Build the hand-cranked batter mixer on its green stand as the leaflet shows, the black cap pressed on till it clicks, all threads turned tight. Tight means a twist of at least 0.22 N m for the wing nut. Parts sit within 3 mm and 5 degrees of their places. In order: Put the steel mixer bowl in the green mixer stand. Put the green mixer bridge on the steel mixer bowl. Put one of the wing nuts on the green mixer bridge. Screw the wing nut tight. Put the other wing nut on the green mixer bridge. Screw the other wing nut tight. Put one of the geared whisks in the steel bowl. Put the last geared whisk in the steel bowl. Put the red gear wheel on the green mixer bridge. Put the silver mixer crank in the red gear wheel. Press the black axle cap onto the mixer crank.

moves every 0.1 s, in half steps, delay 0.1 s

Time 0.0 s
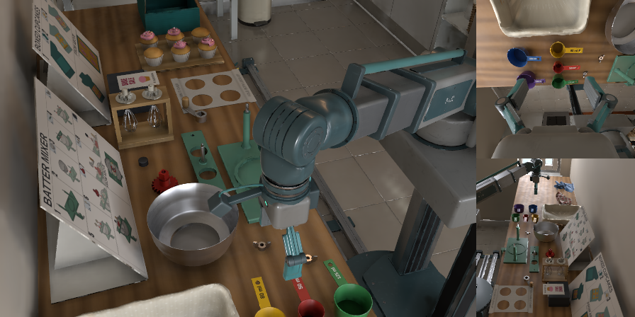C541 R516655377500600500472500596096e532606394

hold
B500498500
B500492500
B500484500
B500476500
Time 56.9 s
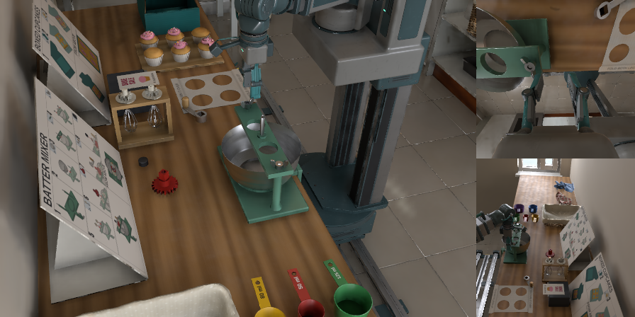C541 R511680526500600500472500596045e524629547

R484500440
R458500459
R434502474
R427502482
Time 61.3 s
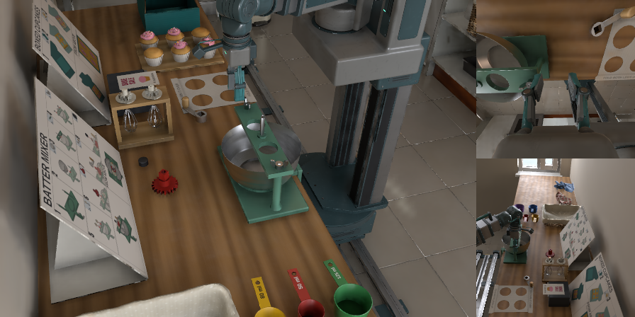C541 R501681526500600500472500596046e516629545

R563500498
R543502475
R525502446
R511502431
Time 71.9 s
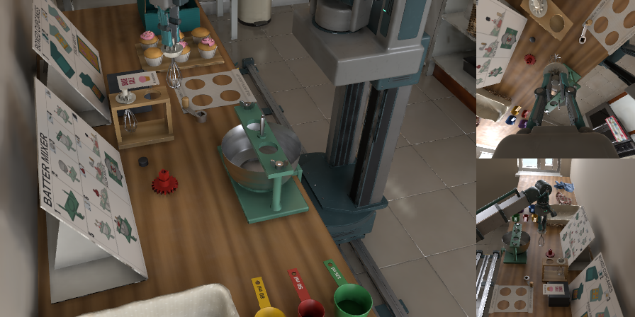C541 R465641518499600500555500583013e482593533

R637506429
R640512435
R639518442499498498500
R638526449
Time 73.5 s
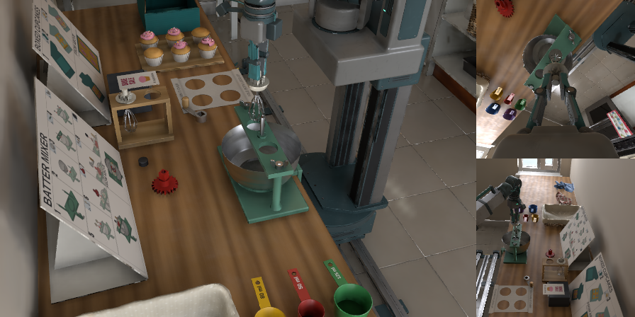C541 R512651498500600500555500584013e523603518

R500556500
R500572500
R500586500
R500598500
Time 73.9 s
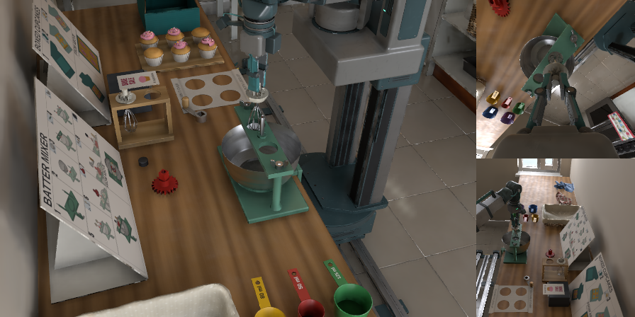C541 R512659498500600500555500584013e523609518

R500598500
R501584502
R501566502
R500550500
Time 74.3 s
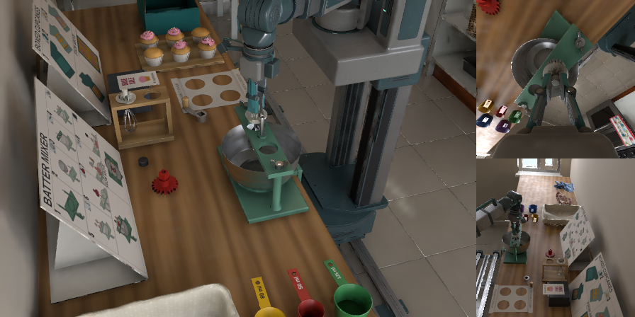C541 R512675498500600500555500584013e523623519

R500536500
R500524500
hold
hold
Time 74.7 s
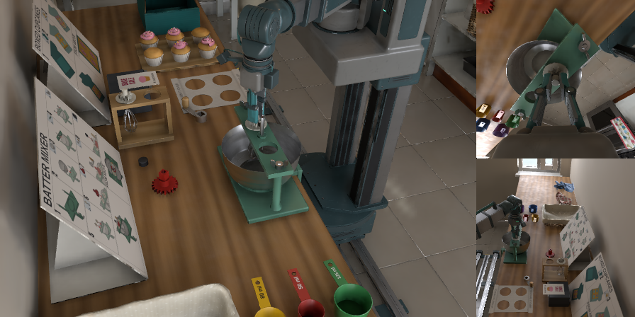C541 R512679498500600500555500584013e523627519

hold
R500500500500500500514
hold
hold
hold
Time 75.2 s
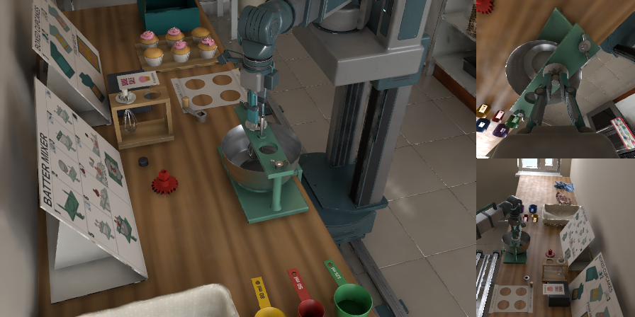C541 R512680498500600500555500584020e523627519

hold
hold
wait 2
R498482501
R494464501500500500506
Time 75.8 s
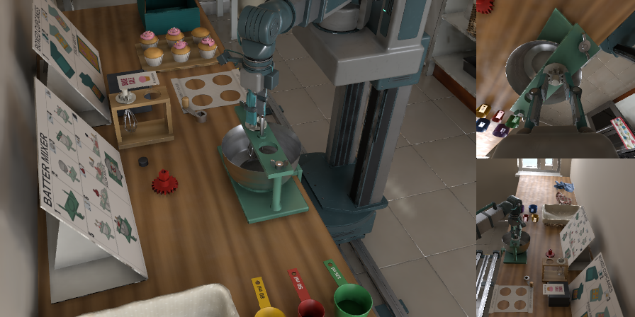C541 R512680498500600500555500584028e523627519

R470446512
R440440523
R407448534
R384458542
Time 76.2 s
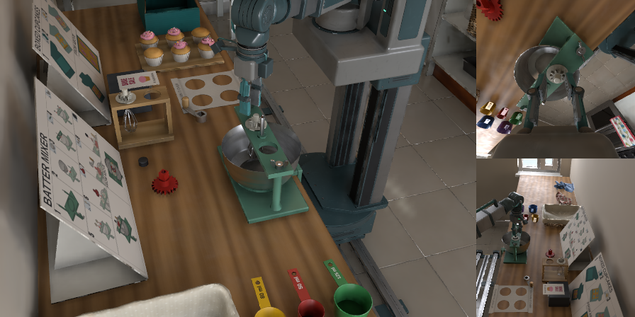C541 R507672500500600500555500584034e520622520

R373470547
R365478549
R364484552
R364488550
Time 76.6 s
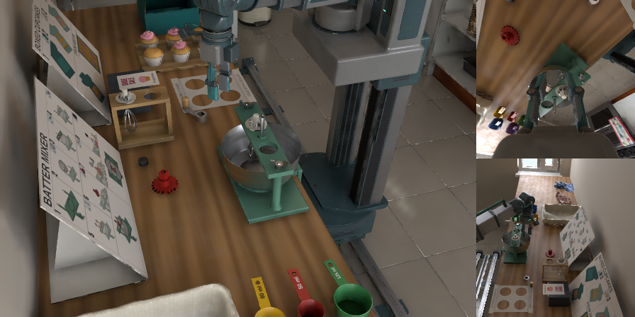C541 R487667507501600500555500584034e504617525

R364494550501502502500
R364498550
R364500550
R364504550
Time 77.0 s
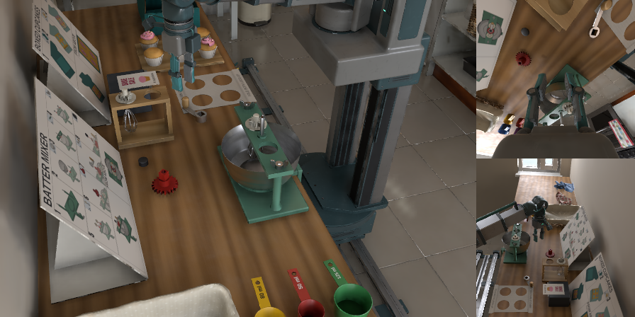C541 R466666514500600500555500583034e486615531

R364508550
R364514550
R368520550
R378526547
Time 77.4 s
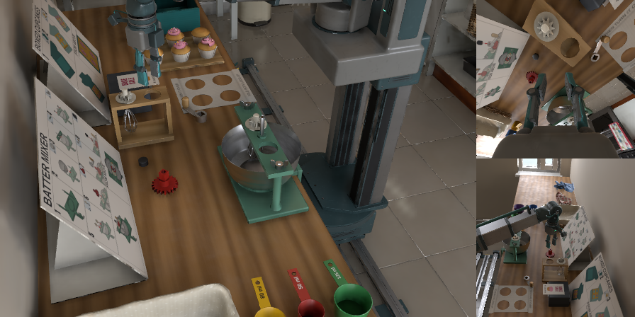C541 R445667522500600500555500583034e467616536

R403530536
R432532525
R462524514
R481514508
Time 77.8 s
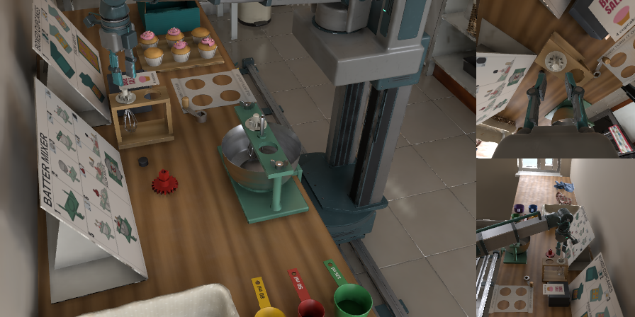C541 R430672527500600500556500583034e451619541

hold
hold
hold
hold
R504518503
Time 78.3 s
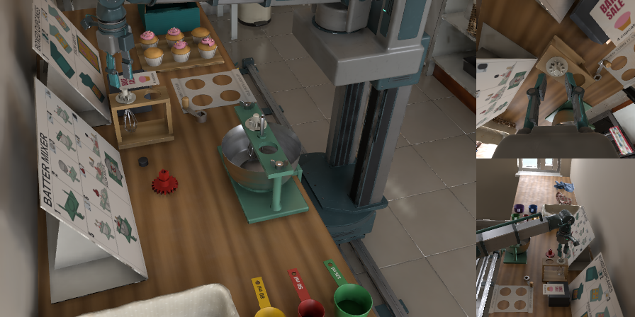C541 R429673528500600500556500583034e449621541

R505536504
R505550504
R502552504
R501536502
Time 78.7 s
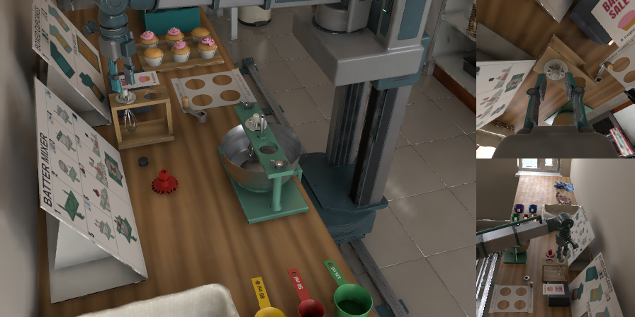C541 R429679528500600500556500583034e450626542

R500522500
hold
R500502500500500500473
hold
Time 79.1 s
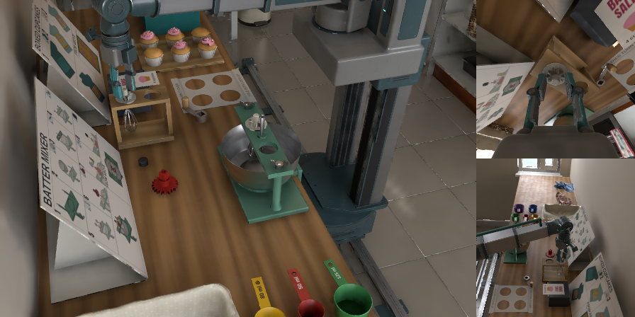C541 R429682528500600500556500583033e450629542

hold
hold
hold
hold
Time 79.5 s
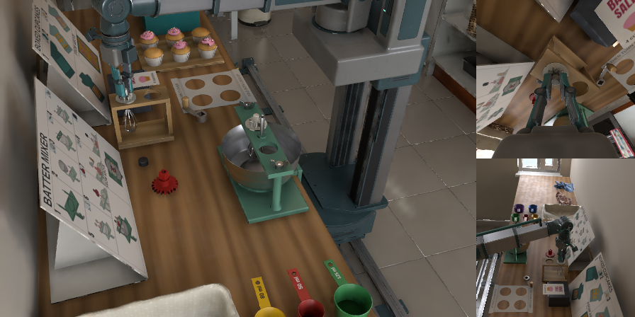C541 R429682529500600500556500583014e450628542

R500500500
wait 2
R500478500
R500454500
R500414500
R500384500
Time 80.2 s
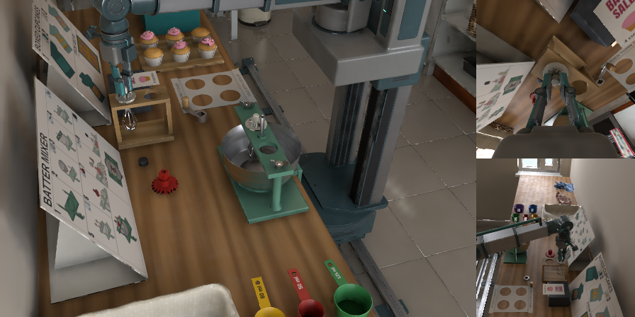C541 R429679528500600500556500583013e450626542

R500360500
R504352498
R513360486
R531376470
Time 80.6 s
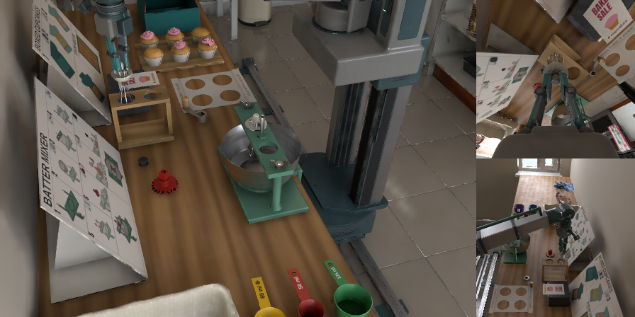C541 R429660528500600500556500583013e450610542

R558404444
R583430422
R602454407
R615472400
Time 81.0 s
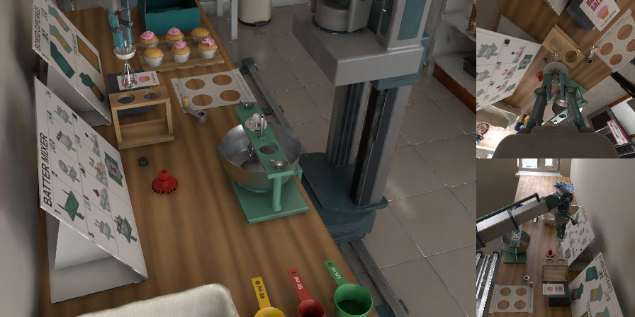C541 R438642520500600500556500583013e459593532

R622482401
R625490404
R628494409
R630500412
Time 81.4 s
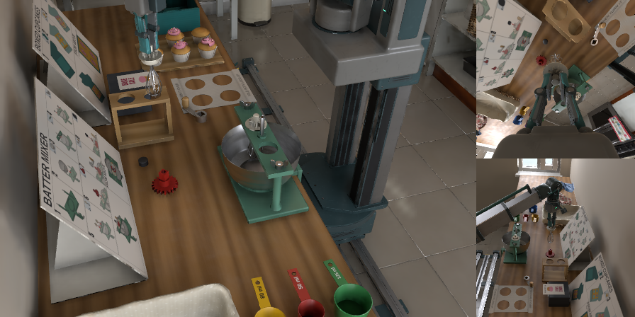C541 R454639507499600500556500583013e471592522

R635504417
R637506420
R639510426
R641512429
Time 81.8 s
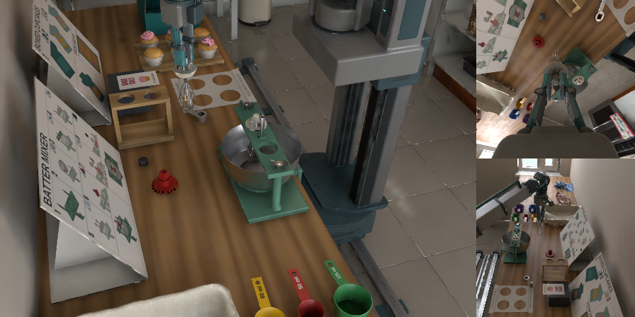C541 R475640493499600500556500583013e490592511

R642518435
R644522439
R644528446
R636534453
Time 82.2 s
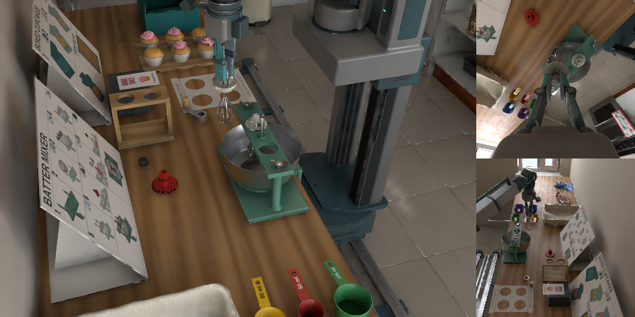C541 R500642482499600500556500583013e514595501

R610538464
R580538476
R545528487
hold
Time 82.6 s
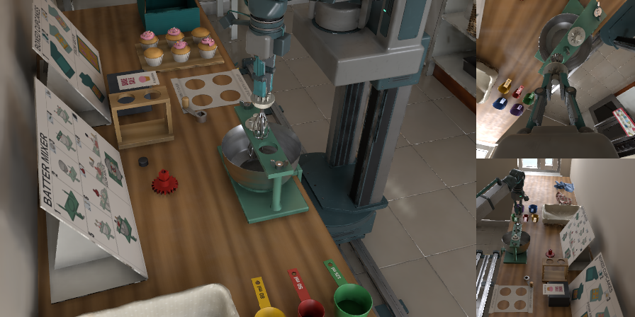C541 R515648477499600500556500583013e525599498

R508506498
hold
hold
hold
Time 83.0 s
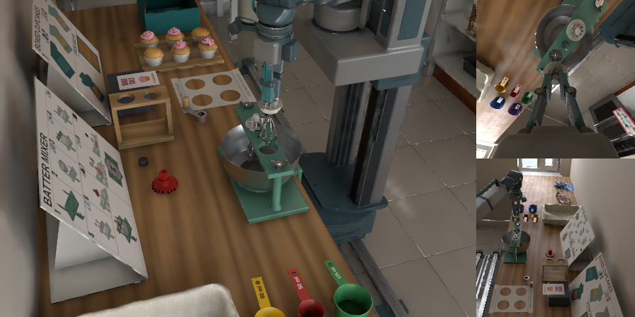C541 R518649476500600500556500583013e527601498

R500512500500504500500
R500524500500506500500
R502540499
R500554500
R500572500
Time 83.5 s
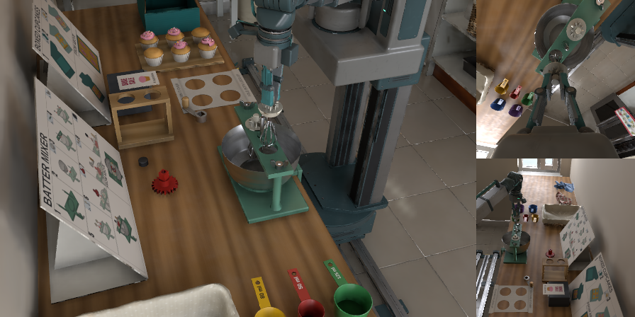C541 R518652476500600500557500582013e527604498

R500588500
R500598500
R500598500
R501584502
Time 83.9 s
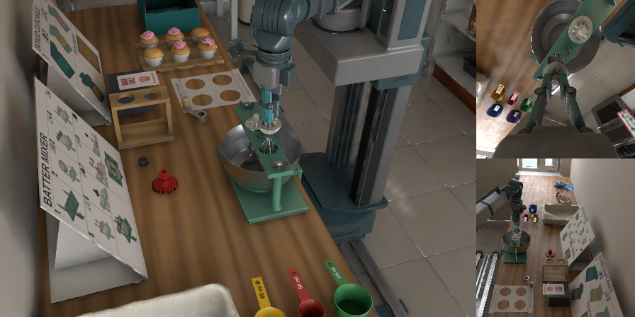C541 R518665476500600500558500582013e527614498

R501568502
R500550500
R500536500
R500522500
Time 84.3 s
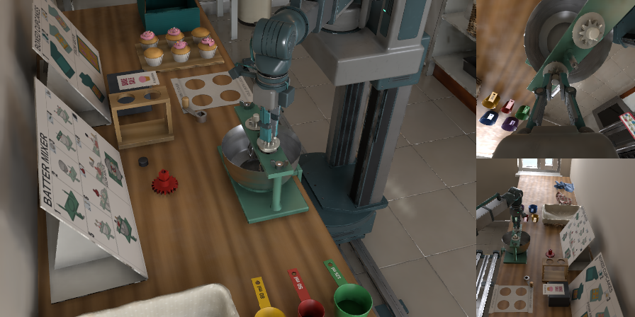C541 R518677476500600500558500582013e528626498

R500512500
hold
hold
R500500500500500500514
hold
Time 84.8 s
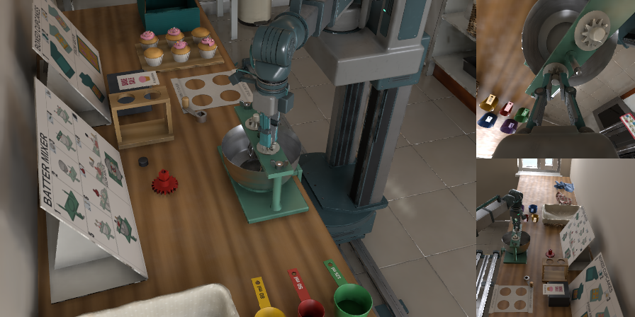C541 R518679476500600500558500582013e528627499

hold
hold
hold
hold
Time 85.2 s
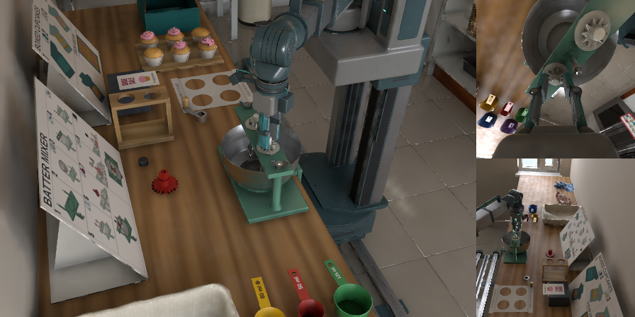C541 R518679476500600500558500582028e528627499

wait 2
R500482500
R500460500500500500508
R491428500
R476406502500498500500
R443404503500496500500
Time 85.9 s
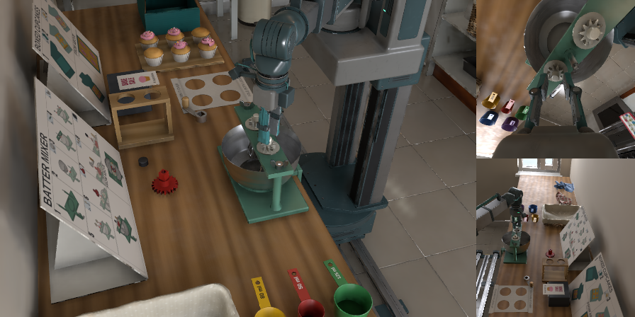C541 R518675476500600500558500582029e528623499

R411418507
R382448508500496500500
R369478509500496500500
R362504510500494500500
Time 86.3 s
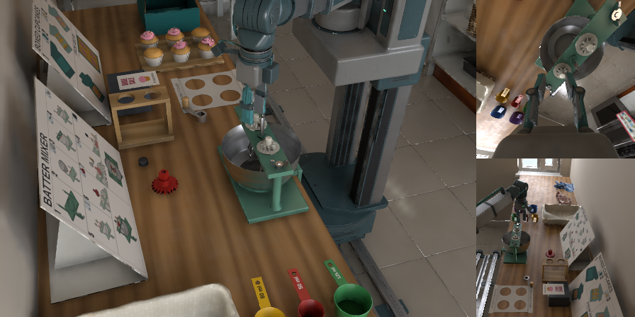C541 R504661477500600500556500583036e513610498

R360526509
R362544510500496500500
R367558510501496502500
R376574510501496502500
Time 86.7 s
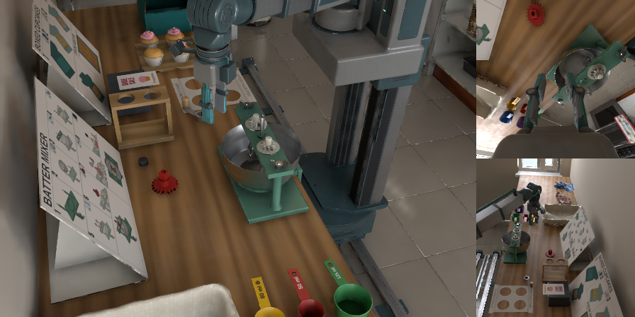C541 R486664478500600500554500584036e499613498

R384584508501494502500
R397600507
R410610505500496500500
R429618506500496500500
